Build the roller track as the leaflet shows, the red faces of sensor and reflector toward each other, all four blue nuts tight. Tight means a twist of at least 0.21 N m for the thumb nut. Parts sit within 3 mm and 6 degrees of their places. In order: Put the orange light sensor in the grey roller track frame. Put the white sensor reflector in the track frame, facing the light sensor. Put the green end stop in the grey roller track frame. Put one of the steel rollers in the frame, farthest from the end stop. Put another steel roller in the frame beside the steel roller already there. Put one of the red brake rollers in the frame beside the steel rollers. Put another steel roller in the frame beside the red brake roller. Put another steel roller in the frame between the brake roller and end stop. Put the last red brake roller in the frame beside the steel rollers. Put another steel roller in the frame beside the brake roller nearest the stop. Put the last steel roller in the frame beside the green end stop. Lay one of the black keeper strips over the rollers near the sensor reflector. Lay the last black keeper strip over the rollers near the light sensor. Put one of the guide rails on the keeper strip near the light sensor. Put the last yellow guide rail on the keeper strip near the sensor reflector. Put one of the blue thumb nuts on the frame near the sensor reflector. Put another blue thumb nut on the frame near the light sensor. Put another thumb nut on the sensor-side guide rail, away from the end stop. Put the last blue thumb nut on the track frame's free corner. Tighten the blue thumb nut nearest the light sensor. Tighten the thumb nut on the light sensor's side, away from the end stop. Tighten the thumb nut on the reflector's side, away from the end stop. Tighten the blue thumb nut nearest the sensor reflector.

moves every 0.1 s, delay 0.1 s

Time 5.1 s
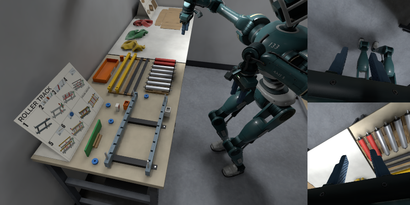C545 R553642558498599511449509414046e606614598 L587647397500600501483499599045e645611352

R495500511501505501500 L478520456
R496500507 L482516465
R497500504500502500500 L488512475
L491507483
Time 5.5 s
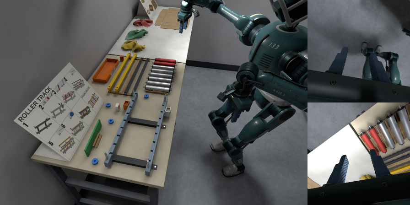C545 R551642561497599512445509417046e607614599 L579654382500600500483500599045e646613350

L494504489
L496503494
L498502497
hold
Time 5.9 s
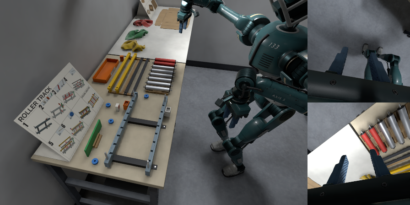C545 R551642561497599512444509417046e607614599 L577656378500600500483500599045e646615350

hold
L500500500
B503500500
B511501501
B523502502
B534503503
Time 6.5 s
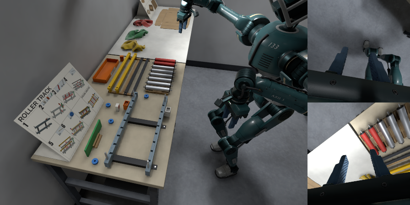C545 R549642561497599512444508417046e605614598 L576656378499600500483500599045e645615350

R498501499501500500500 B544504503
B552505503
B558505504
B564506505
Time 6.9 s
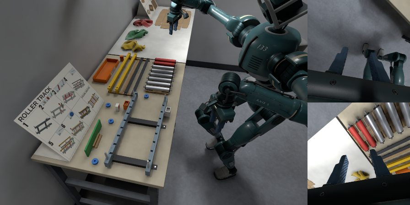C545 R528642554497599513445509417046e580614591 L556656371499600500482500598045e623615343

R499501500 B566506505
B566506505
B565506505
B561506504
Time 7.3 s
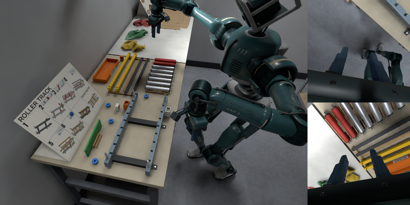C545 R503642545497599513446509416046e558614584 L533656363500600500481500598045e603615337

B556505504
B549504504
B541504503
B530503502
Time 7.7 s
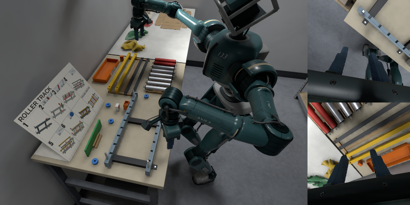C545 R475642535497599513448509415046e528614574 L509657353500600500479500598045e578615328

B519502501
B508501501
hold
hold
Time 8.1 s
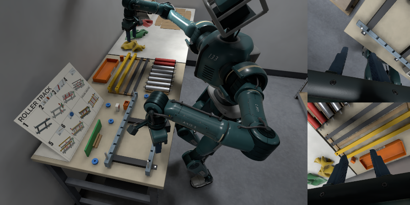C545 R468642533497599513448509415046e523614572 L502657351500600500479500598045e573615326

hold
hold
R495507507501503501500
R491515515501507501500
